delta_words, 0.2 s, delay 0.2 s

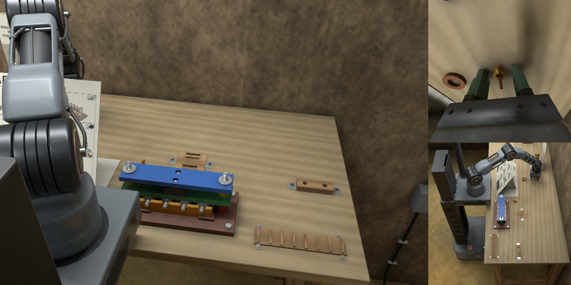R -401 653 981, 0 100 0, 25 0 97, 46. Base. Camera 1522, 2 60 80, 100 -3 0

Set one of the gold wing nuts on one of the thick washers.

R down 6 tipaway 0 close 34 B500500500
